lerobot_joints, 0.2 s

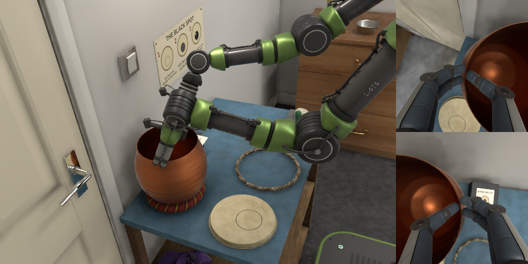R joints -28 50 37 28 -61 89, 739 145 968, 42 -6 -90, 19 -97 16, 2, tips 0 -14 143, 12 5 144, -12 6 143. L joints 14 23 85 29 -84 89, 684 339 967, 33 27 -90, 33 -93 -16, 2, tips 0 15 143, 12 -3 144, -12 -4 144. Torso joints 704. Base. Camera 157 1036 1684, 40 -71 -58, -90 -43 -8
{"right_j1.pos": -28.4, "right_j2.pos": 50.1, "right_j3.pos": 37.5, "right_j4.pos": 28.1, "right_j5.pos": -60.9, "right_j6.pos": 88.6, "right_grip.pos": 2, "right_thumb_x.pos": 0.0, "right_thumb_y.pos": -13.5, "right_thumb_z.pos": 143.0, "right_index_x.pos": 11.5, "right_index_y.pos": 5.2, "right_index_z.pos": 144.3, "right_middle_x.pos": -11.5, "right_middle_y.pos": 5.7, "right_middle_z.pos": 143.4, "left_j1.pos": 13.6, "left_j2.pos": 22.9, "left_j3.pos": 84.7, "left_j4.pos": 29.4, "left_j5.pos": -84.1, "left_j6.pos": 88.5, "left_grip.pos": 1, "left_thumb_x.pos": 0.0, "left_thumb_y.pos": 15.3, "left_thumb_z.pos": 143.2, "left_index_x.pos": 11.5, "left_index_y.pos": -3.1, "left_index_z.pos": 144.5, "left_middle_x.pos": -11.5, "left_middle_y.pos": -4.1, "left_middle_z.pos": 143.9, "t1.pos": 703.8, "forward.pos": 0.0, "left.pos": 0.0, "turn_left.pos": 0.0}

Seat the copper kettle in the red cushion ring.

{"right_j1.pos": -28.4, "right_j2.pos": 49.9, "right_j3.pos": 37.7, "right_j4.pos": 28.1, "right_j5.pos": -61.1, "right_j6.pos": 88.7, "right_grip.pos": 2, "right_thumb_x.pos": 0.0, "right_thumb_y.pos": -12.5, "right_thumb_z.pos": 143.0, "right_index_x.pos": 11.5, "right_index_y.pos": 5.9, "right_index_z.pos": 144.4, "right_middle_x.pos": -11.5, "right_middle_y.pos": 6.5, "right_middle_z.pos": 143.4, "left_j1.pos": 13.6, "left_j2.pos": 22.8, "left_j3.pos": 84.8, "left_j4.pos": 29.4, "left_j5.pos": -84.2, "left_j6.pos": 88.5, "left_grip.pos": 3, "left_thumb_x.pos": 0.0, "left_thumb_y.pos": 16.2, "left_thumb_z.pos": 143.3, "left_index_x.pos": 11.5, "left_index_y.pos": -3.7, "left_index_z.pos": 144.6, "left_middle_x.pos": -11.5, "left_middle_y.pos": -5.6, "left_middle_z.pos": 144.0, "t1.pos": 703.7, "forward.pos": 0.0, "left.pos": 0.0, "turn_left.pos": 0.0}
